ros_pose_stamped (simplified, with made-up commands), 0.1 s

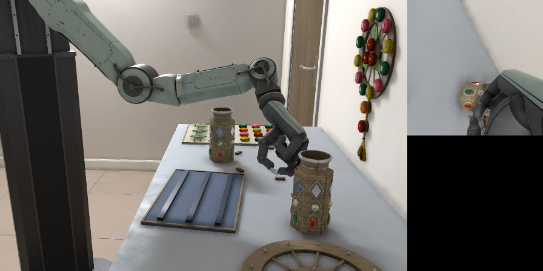R 640 393 93, 18 -61 -77, 88 46 -16, 3, tips 22 39 129, 25 70 131, 8 54 76, -14 51 67. Camera 1261 -188 431, -82 50 -29, 52 85 1
pose: {position: {x: 0.6402, y: 0.3928, z: 0.0926}, orientation: {x: 0.466, y: 0.817, z: -0.235, w: 0.244}}
gripper: {position: 0.0034}
thumb: {thumb_x: 0.0223, thumb_y: 0.0395, thumb_z: 0.1290}
index: {index_x: 0.0245, index_y: 0.0697, index_z: 0.1308}
middle: {middle_x: 0.0084, middle_y: 0.0542, middle_z: 0.0755}
ring: {ring_x: -0.0135, ring_y: 0.0514, ring_z: 0.0671}

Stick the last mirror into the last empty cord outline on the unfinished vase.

pose: {position: {x: 0.6403, y: 0.4169, z: 0.0999}, orientation: {x: 0.415, y: 0.822, z: -0.262, w: 0.290}}
gripper: {position: 0.0006}
thumb: {thumb_x: 0.0231, thumb_y: 0.0458, thumb_z: 0.1259}
index: {index_x: 0.0253, index_y: 0.0644, index_z: 0.1279}
middle: {middle_x: 0.0085, middle_y: 0.0534, middle_z: 0.0762}
ring: {ring_x: -0.0135, ring_y: 0.0506, ring_z: 0.0676}
